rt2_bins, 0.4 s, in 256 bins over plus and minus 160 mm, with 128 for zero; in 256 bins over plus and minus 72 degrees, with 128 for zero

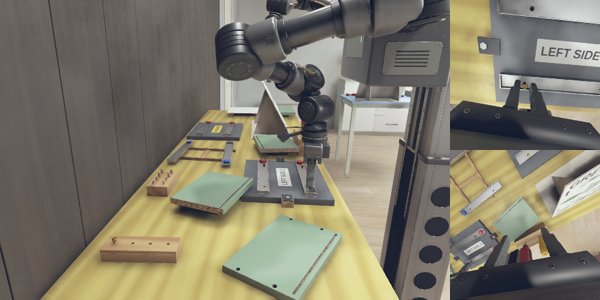R 366 -373 290, 0 0 -100, -25 -97 0, 64. L 236 111 42, 0 0 -100, -8 -100 0, 20. Base. Camera 335 979 396, 16 -94 -30, -99 -17 0

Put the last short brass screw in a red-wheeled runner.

0 128 128 128 128 128 128 106 146 144 154 128 128 144 210 128 128 128
